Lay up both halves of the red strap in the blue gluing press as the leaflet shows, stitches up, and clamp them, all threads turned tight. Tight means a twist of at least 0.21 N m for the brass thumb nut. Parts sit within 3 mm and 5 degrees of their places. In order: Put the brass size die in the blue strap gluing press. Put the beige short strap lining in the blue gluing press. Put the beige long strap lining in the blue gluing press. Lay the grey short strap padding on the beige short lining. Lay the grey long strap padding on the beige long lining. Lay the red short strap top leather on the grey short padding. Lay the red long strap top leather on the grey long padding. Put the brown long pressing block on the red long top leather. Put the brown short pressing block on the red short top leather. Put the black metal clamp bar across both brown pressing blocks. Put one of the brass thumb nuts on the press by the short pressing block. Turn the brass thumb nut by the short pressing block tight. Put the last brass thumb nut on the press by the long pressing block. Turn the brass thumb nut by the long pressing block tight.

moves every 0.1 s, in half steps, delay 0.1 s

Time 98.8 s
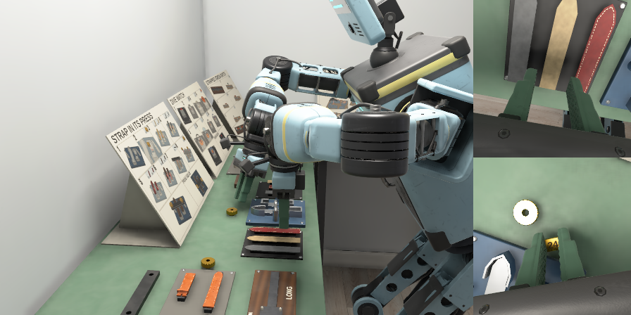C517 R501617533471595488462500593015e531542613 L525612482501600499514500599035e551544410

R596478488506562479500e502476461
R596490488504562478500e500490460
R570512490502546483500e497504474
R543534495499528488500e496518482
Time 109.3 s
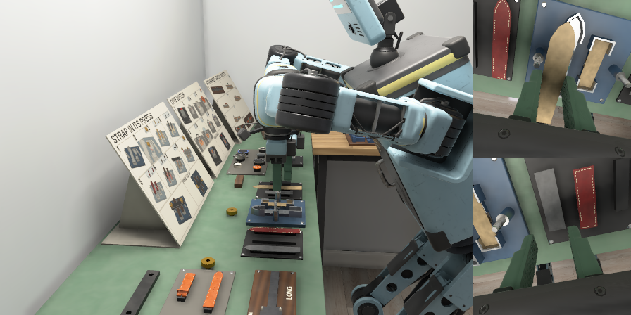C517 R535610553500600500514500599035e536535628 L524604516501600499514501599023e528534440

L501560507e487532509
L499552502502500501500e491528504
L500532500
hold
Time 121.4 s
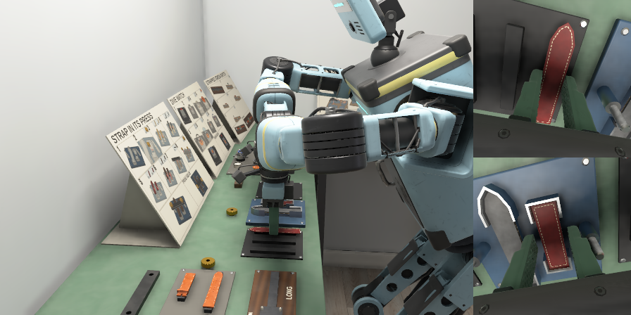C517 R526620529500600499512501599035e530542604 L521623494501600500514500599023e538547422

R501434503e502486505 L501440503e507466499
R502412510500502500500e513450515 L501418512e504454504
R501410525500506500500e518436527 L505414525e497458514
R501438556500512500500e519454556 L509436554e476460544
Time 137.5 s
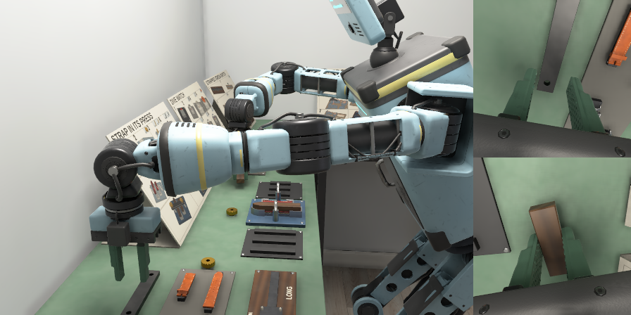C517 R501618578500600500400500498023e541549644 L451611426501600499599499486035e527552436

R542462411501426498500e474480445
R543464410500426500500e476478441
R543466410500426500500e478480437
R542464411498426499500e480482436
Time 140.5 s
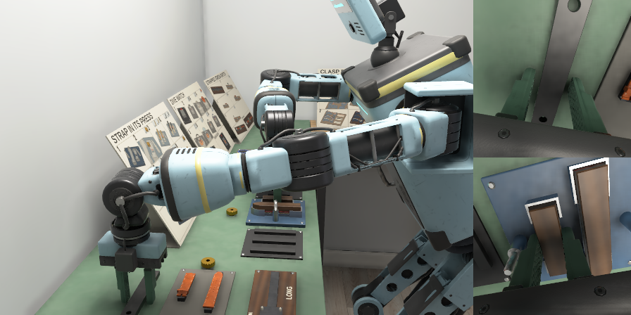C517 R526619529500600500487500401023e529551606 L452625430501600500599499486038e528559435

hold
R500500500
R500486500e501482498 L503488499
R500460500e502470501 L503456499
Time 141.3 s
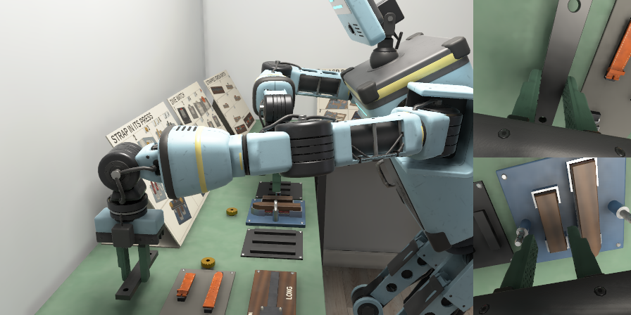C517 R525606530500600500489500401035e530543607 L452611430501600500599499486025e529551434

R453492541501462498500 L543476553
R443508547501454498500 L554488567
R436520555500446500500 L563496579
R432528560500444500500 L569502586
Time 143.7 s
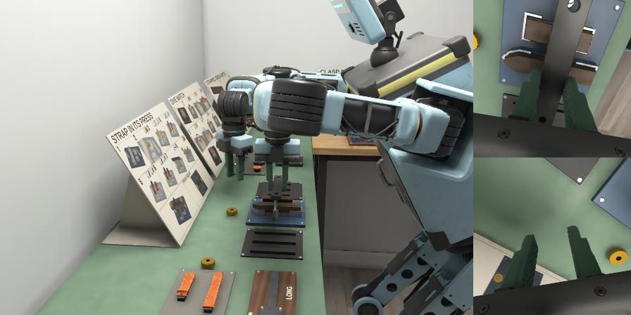C517 R497610554500600500563500423035e532550623 L524607520501600500599499486025e526537444

L498504508
L498504508
L498504504
L500504500
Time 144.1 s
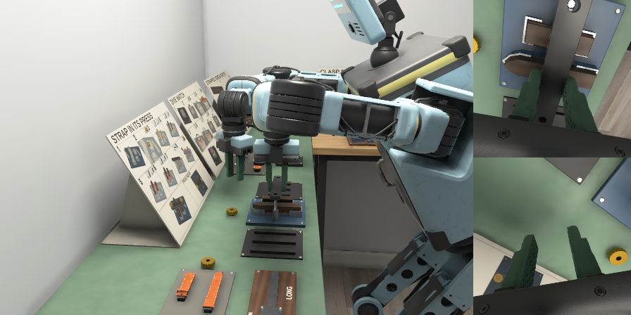C517 R497610554500600500563500423035e532550623 L524607521501600500599499486025e525538445

L501506498
L500506500
L500508500
L500518500
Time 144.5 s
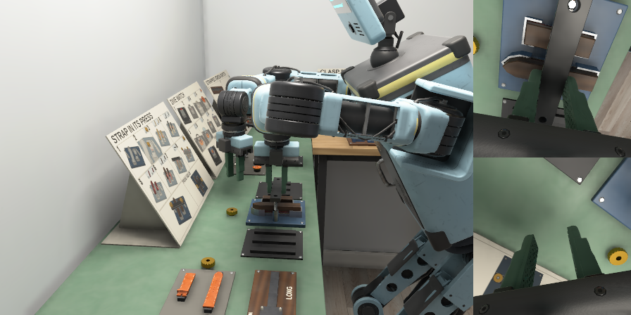C517 R497610554500600500563500423035e532550623 L524609521501600500599499486025e525538445

L500526500
L500526500
L500520500
L500512500
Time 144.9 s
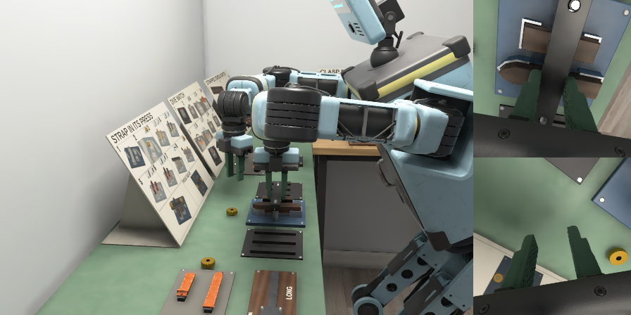C517 R497610554500600500563500423035e532550623 L524613521501600500599499486025e524541446

L500508500
hold
hold
L500498500500498500500
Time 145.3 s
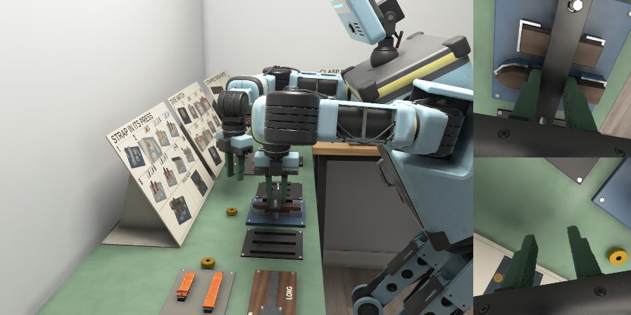C517 R497610554500600500563500423035e532550623 L524616521501600500599499486025e524542446

hold
hold
R502500501500500500507 L500500500500500500514
hold
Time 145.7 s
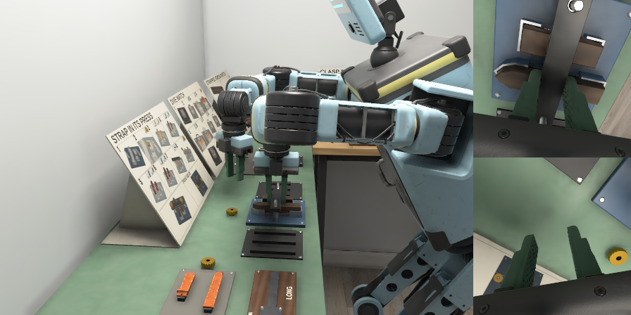C517 R497610554500600500563500423035e532550623 L524615521501600500599499487025e524542446

R500500500
hold
L500496500
L497470496500494500500
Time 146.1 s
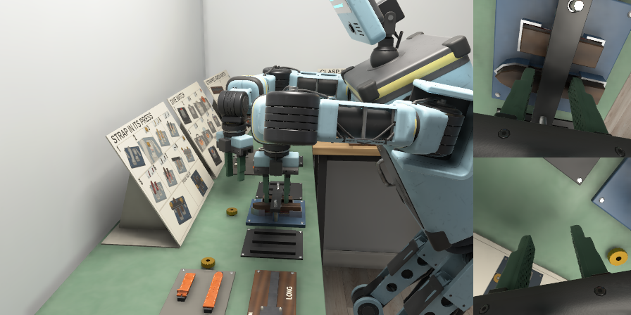C517 R497610554500600500563500423042e532550623 L524615521501600500599499487039e524542446

L493444487500484500500e514466485
L479446467500456500500e523464467
L465466449500428500500e529478452
L459488439500416500500
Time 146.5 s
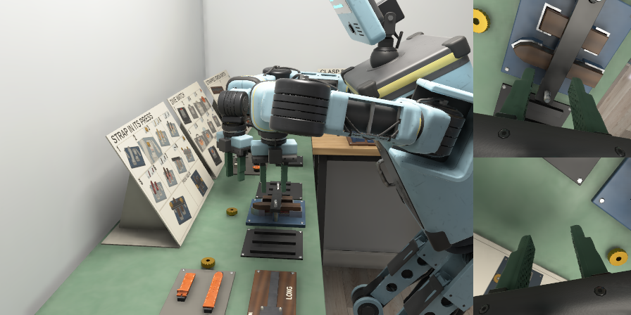C517 R497610554500600500563500423042e532550623 L521606516501600500599499510039e527537442

R498500495 L458502436500414500500
R496502476 L457506438500412500500
R494506450e489498450 L459508439498414499500e526504462
R489510428e488498427 L458510436498412499500e526502466
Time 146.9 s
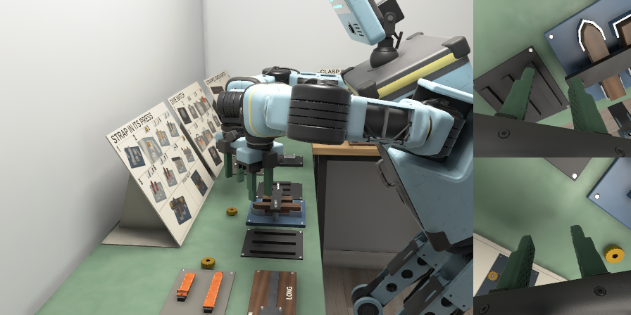C517 R497610550501600500563500423042e531551621 L512606503501600500572499569039e533538431

R487510415 L457508438500412500500e525502468
R488512411 L457508438500412500500e525504468
R489510414500498500500 L459508439500414500500
R491504424 L457506438499414502500
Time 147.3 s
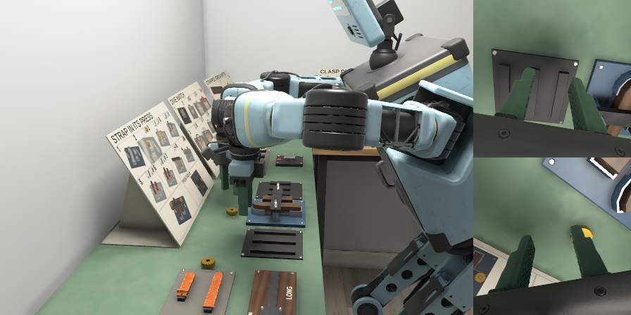C517 R494613532501600500564500423042e529552604 L502608489501600500514500599039e538538423

R494508441 L457510438498412499500
R494506468 L459508439500412500500e514500485
L459508439500412500500
R500500500 L457506438499414502500
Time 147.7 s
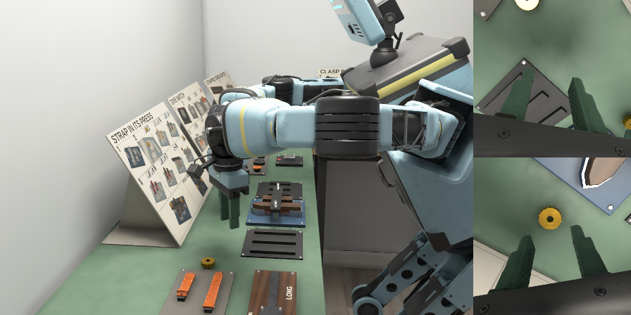C517 R493614522501600500564500423042e530554590 L493609476501600500450500587039e542540419

L461510440498416499500
L467518450500430500500
L474526462500448500500
L485518481499470502500
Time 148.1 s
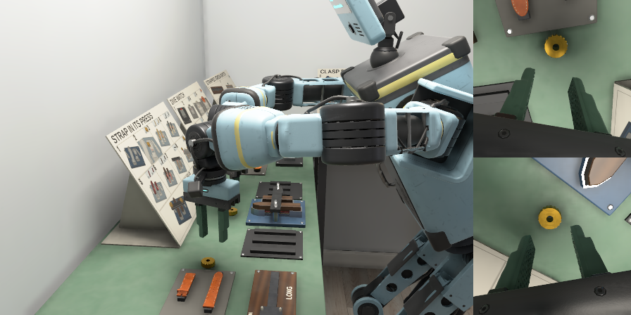C517 R493614521500600500564500423042e530554590 L485613464501600500411501546039e544542416

L496506496
hold
hold
R508520506
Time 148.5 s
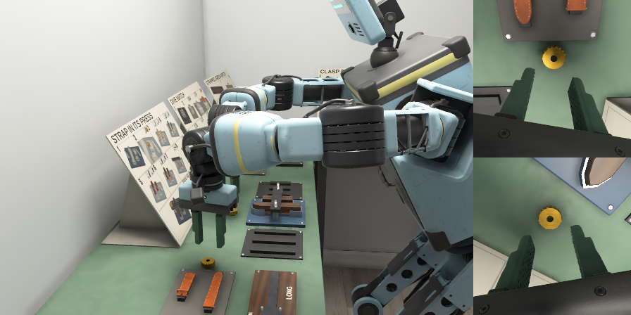C517 R493614522500600500564500423042e530554590 L484614463500600500408500538039e544543416

R514538512
R513540511
R504534504
R502530501
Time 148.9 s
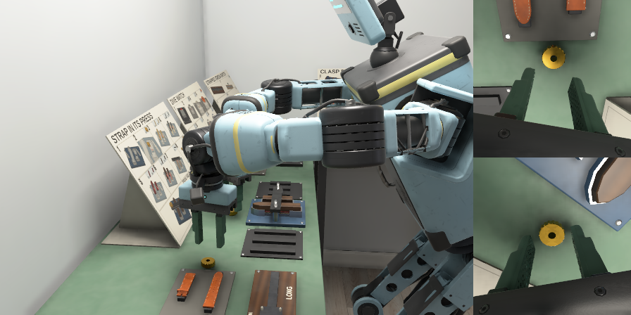C517 R495621523500600500564500423042e529557592 L484614463500600500408500538039e544543416

R500528500
R500516500
Re499494497
Le498492504
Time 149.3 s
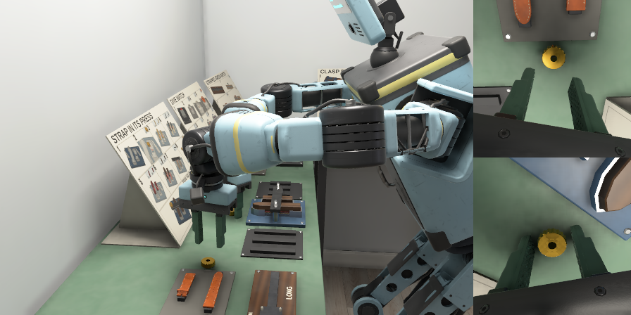C517 R495625523500600500564500423042e530560592 L484614463500600500408500538039e544543416

hold
hold
R500502500500500500460
R500502500500500500460
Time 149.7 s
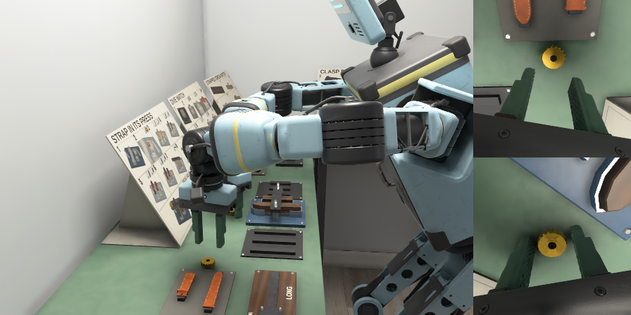C517 R495625523500600500564500423041e530559592 L484614463500600500408500539039e544542417

R500502500500500500466
hold
R502498501
R509472504501496498500
R519442512500490500500
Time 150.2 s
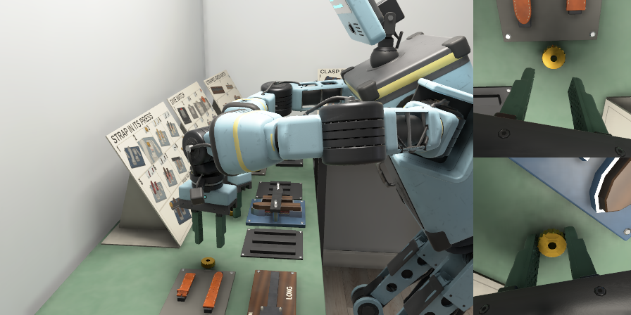C517 R495625523500600500564500423029e529559593 L484614463500600500408500538039e544542416

R545432527500476500500
R569440541500464500500
R580450549500456500500e503466575 L500500500
R586456552501454498500e507466571
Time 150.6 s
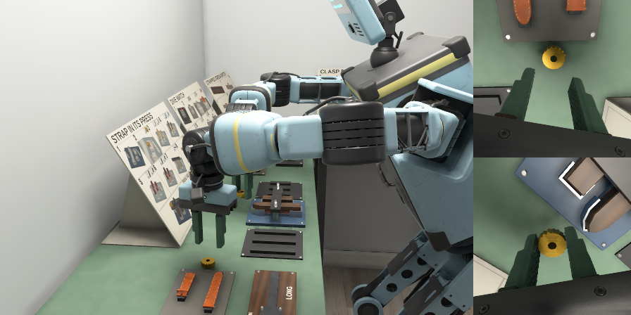C517 R504612529500600500576500435029e529552603 L484614463500600500408500538039e544542416

R586460552502454496500e510474565
R584466551501454498500e512478557
R567494540501464498500
R543520526501476498500
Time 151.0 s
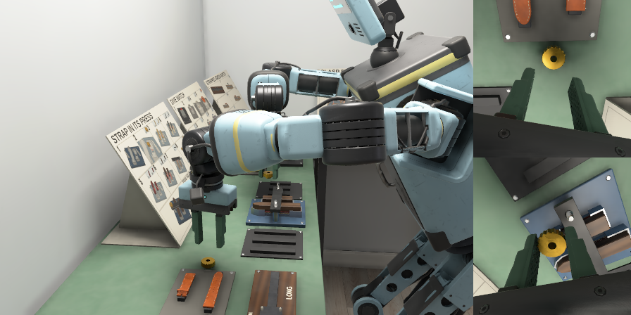C517 R523604540500600500594500465029e531546618 L484614463500600500408500538039e544542416

R521522513501488498500
hold
hold
R496500487
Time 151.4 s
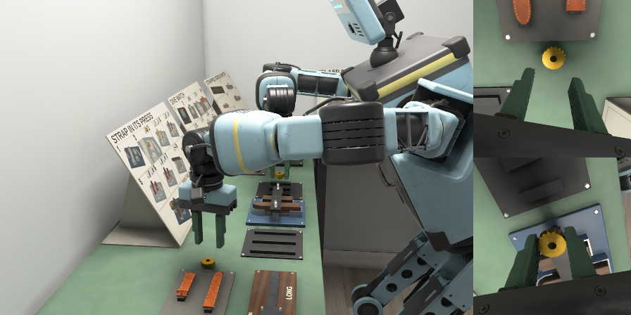C517 R528607544500600500597500475029e532547621 L484614463500600500408500538039e544542416

R493502474
R493502474
R496502485
R498504495
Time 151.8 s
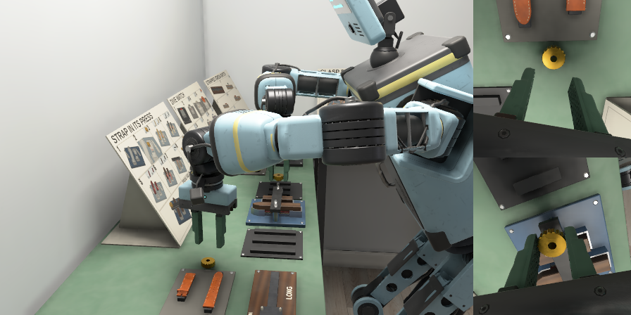C517 R527607540501600501597500475029e531548617 L484614462500600500408500538039e544542416

R500506500
R500508500
R500510500
R500514500
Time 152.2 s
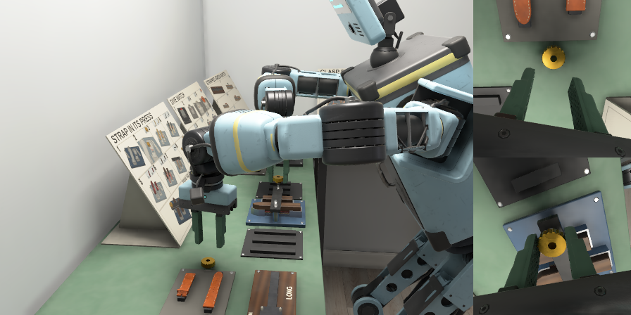C517 R527608539500600500597500475029e531548617 L484614463500600500408500538039e544542416

R500516500
R500514500
R500508500
R500504500
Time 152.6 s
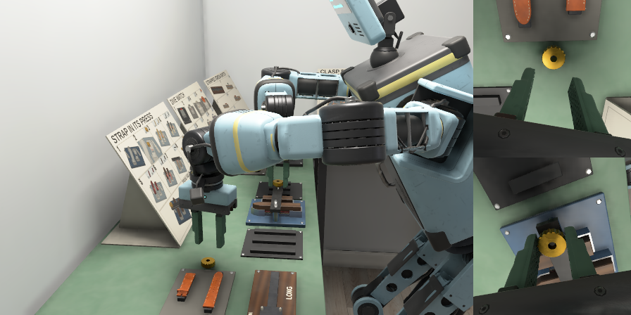C517 R527611539501600500597500475029e530550617 L484614463500600500408500538039e544542416

hold
hold
R500502500500546500500e500496500
R500502500500594500500
R500502500500614500500e501490498
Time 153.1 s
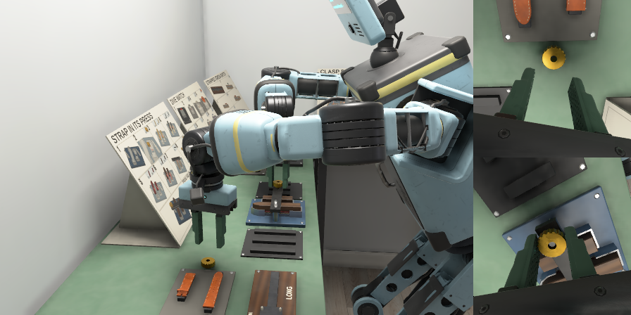C517 R527611539501600500588500453029e530550617 L484614463500600500408500538039e544542416

R500502500500618500500
R500502500500620500500
R500502500500618500500e500496500
R500502500500618500500
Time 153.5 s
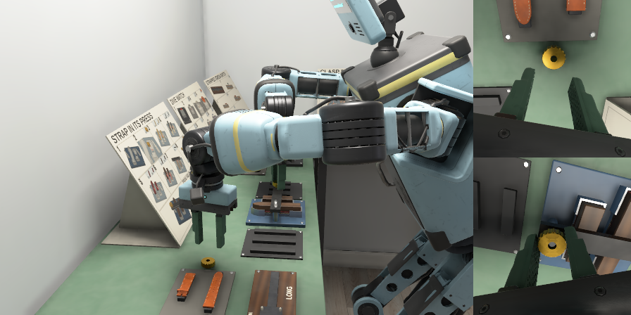C517 R527611539501600500520500402029e531549616 L484614463500600500408500538039e544542416

R500502500500614500500e501490498
R500502500500574500500
R500502500500528500500
hold
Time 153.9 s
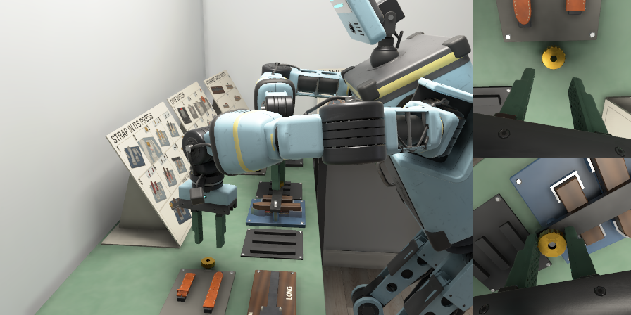C517 R527612539501600500456500410029e531547616 L484614463500600500408500538039e544542416

hold
R500502500500498500510
R500502500500498500507
hold
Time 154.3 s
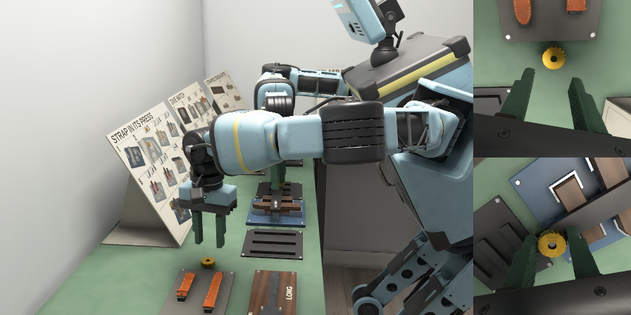C517 R527612539501600500455500410039e531547616 L484614463500600500408500538039e544542416

hold
R498500499500496500500
R481498502500464500500
R461496503500424500500
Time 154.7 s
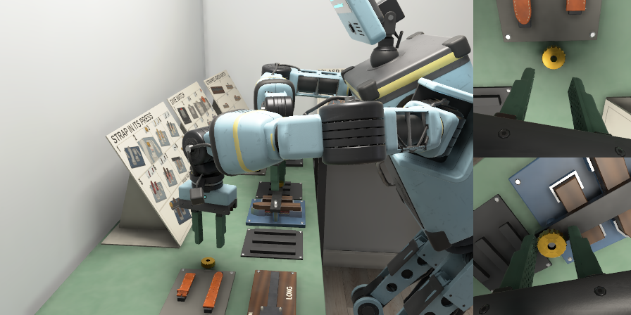C517 R527612539501600500460500408036e531547616 L484614463500600500408500538039e544542416

R454496515500404500500
R462498535500402500500e505502530
R479498547500412500500e509498540
R523498543500446500500e511496541
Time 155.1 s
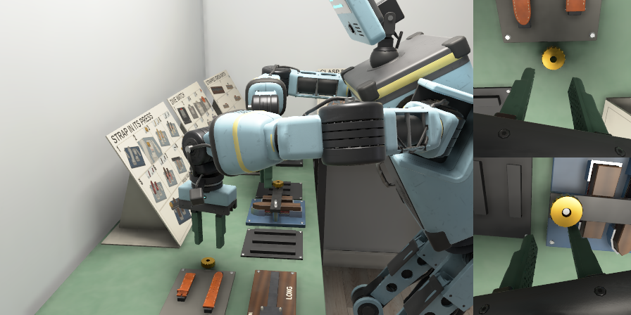C517 R518611544501600500527500404036e531549619 L484614462500600500408500538039e544542416

R559500530499480502500
R557502511
R540500491
R527500473
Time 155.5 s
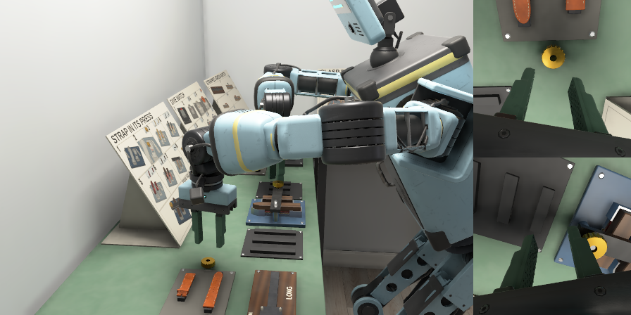C517 R527611549500600500542500409035e533548627 L484614463500600500408500539039e544542416

R519500462
R504500462
R487500467500502500500
R465500471
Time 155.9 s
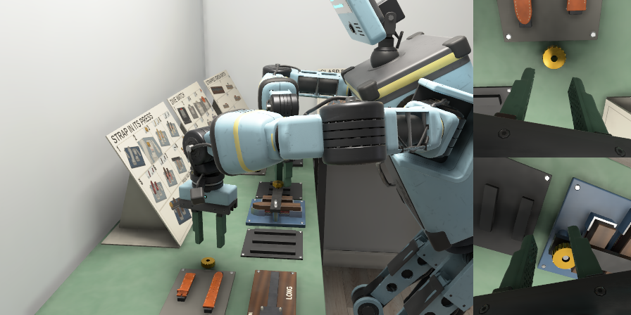C517 R530611543501600500543500410036e532549621 L484614463500600500408500538039e544542416

R451500478
R455500491
R465500507
R471500526
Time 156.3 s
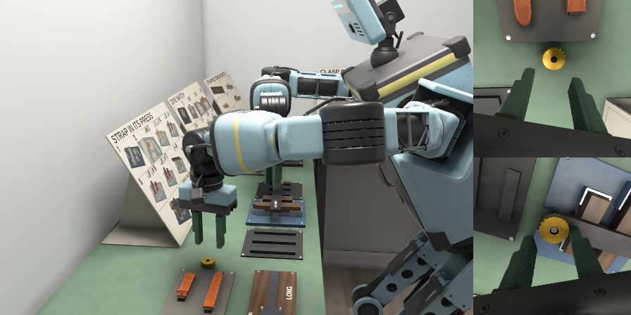C517 R522611539501600500542500409037e530550616 L484614462500600500408500538039e544542416

R480500539e506492528
R496500540
R513498533
R536498527
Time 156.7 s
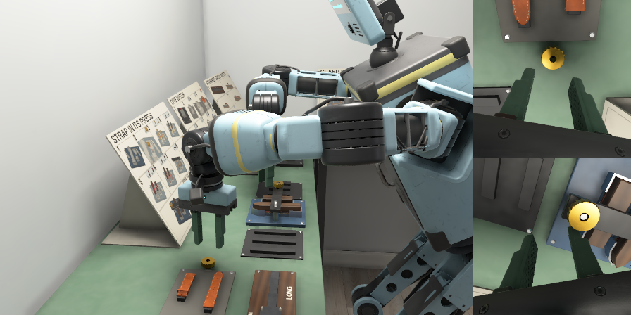C517 R519611546500600500541500409036e532549621 L484614463500600500408500539039e544542416

R552498521
R547498508
R536498491
R525498472
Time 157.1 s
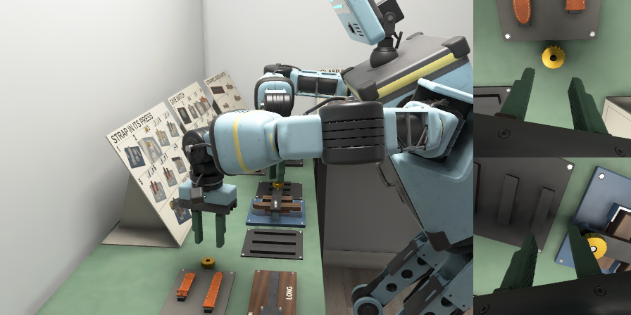C517 R527611549500600501541501409035e533549627 L484614463500600500408500539039e544542416

R517498462
R504498462
R487498467
R463498470
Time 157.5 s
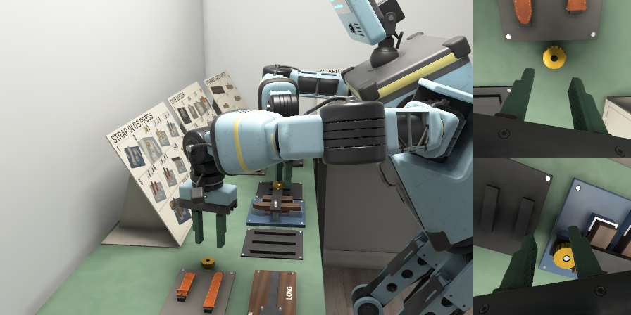C517 R531611543501600501542500409036e532549621 L484614463500600500408500538039e544542416

R449498477e496496473
R455500491
R465500507
R473500527
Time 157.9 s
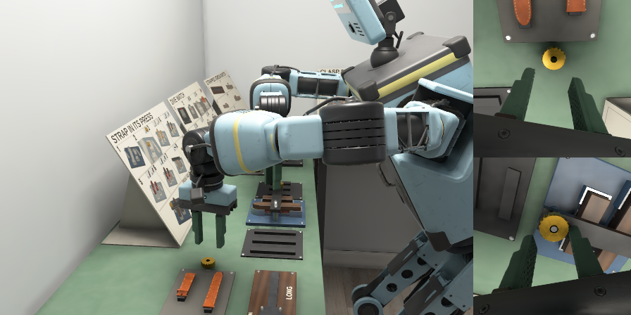C517 R522611539501600500542500409037e530549616 L484614462500600500408500538039e544542416

R480500539
R496500538
R513500531
R538500528
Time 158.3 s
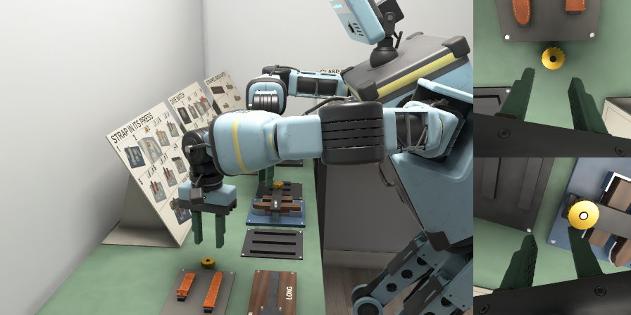C517 R519611545500600500541500409035e532549621 L484614463500600500408500539039e544542416

R552500521
R548500506e504492511
R536500491
R527500473
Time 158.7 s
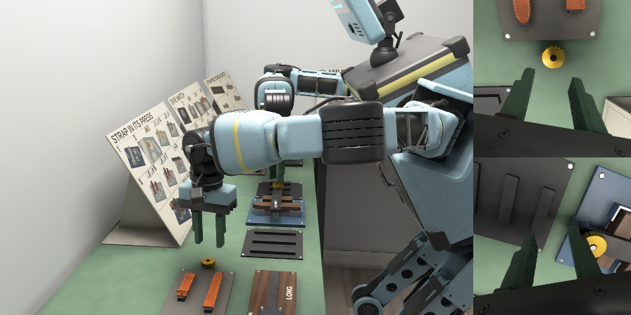C517 R527611550500600500541501409035e533549627 L484614463500600500408500539039e544542416

R520500461
R506500461
R489498468498490499500
R479498474498452499500
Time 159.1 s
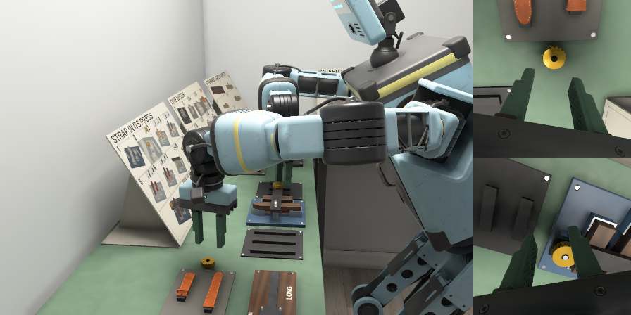C517 R530611543501600501543500410036e531548621 L484614462500600500408500538039e544542416

R479500479500418500500
R489500486500436500500e497502487
R496500494e499496493
hold
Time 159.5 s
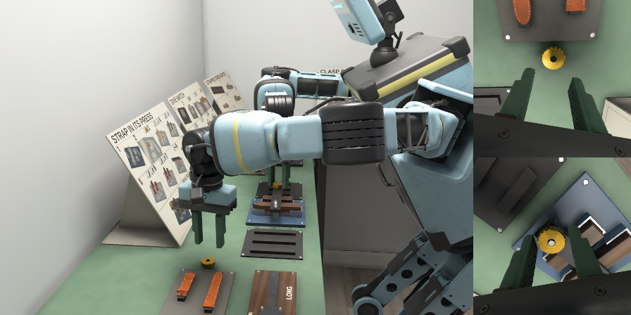C517 R527611539501600500577500436036e530550616 L484614462500600500408500538039e544542416

hold
R500500500500500500464
hold
hold
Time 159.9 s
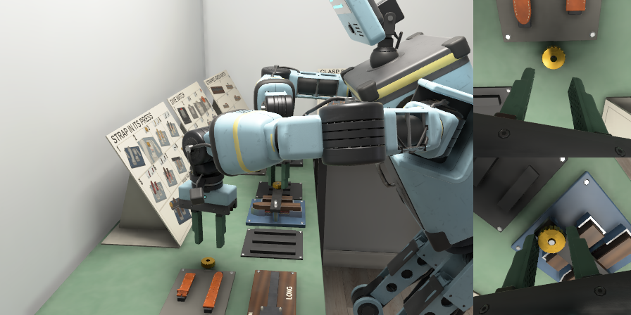C517 R527611539501600501577500436028e530549616 L484614463500600500408500538039e544542416

hold
hold
hold
R500502500499546502500 L495520488501480498500
R500504500499592502500 L493538479501462498500
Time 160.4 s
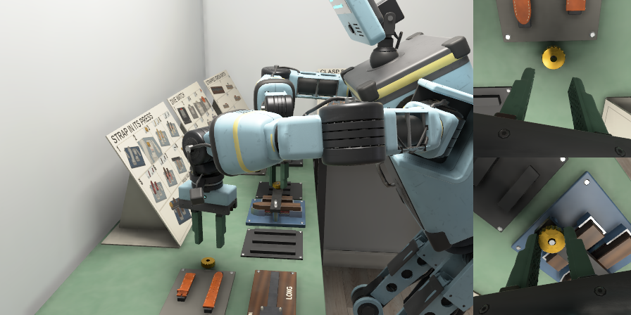C517 R527611539501600501574500433027e530549616 L484614462500600500407500537039e544542416

R500504500500608500500e501494503 L496542482498470499500
R500504500500610500500 L497534492499486502500
R500504500500612500500 L498530499
R500504500500610500500e500492496 L500528500500500500500
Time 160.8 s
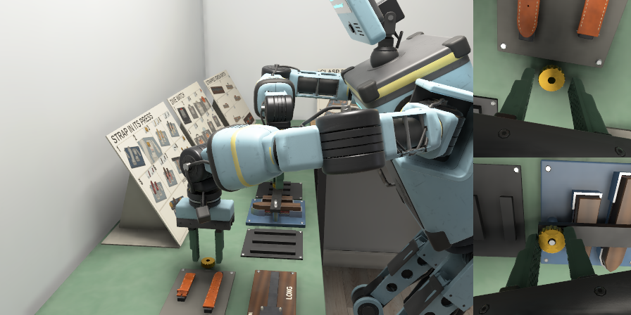C517 R527611539501600500503500400027e531548616 L483623459501600500402501519039e543546416

R500504500500610500500 L500516500
R501504498500612500500
R501504498500610500500e501492498
R501504498500610500500
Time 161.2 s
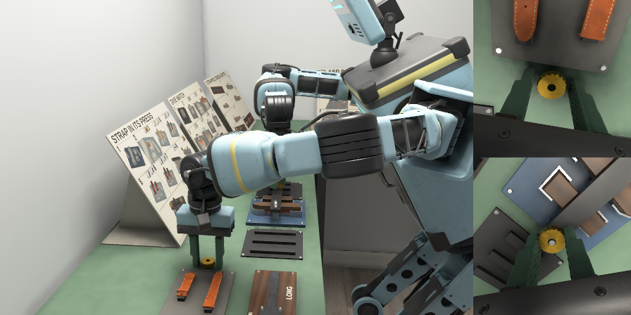C517 R527611539501600500428501430027e531547616 L483626459501600500402501519039e543547417

R501504498500612500500
R500504500500614500500e501490498
R499504502500614500500
R499502502500614500500
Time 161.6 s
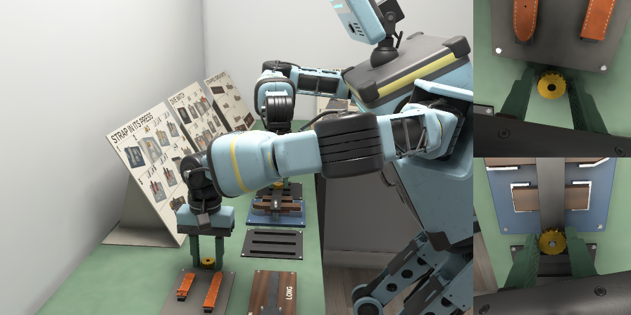C517 R527611539500600500400500504030e531545616 L483626459501600500402501520039e543547417

R502502501500614500500
R502502501500612500500e502486496
R500500500500612500500
R501500498500606500500
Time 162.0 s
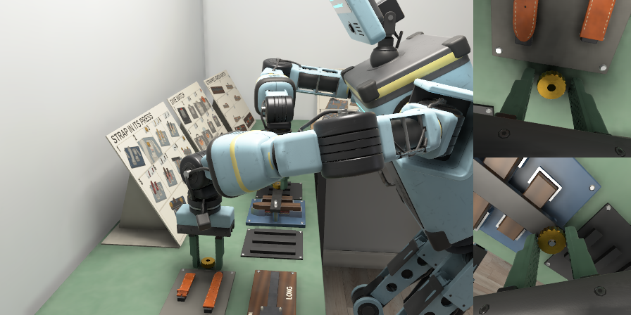C517 R527612539500600500436500577029e531543616 L483625459501600500402501520039e543547417

R501500498500566500500
R500500500500524500500
R500500500500508500500
hold
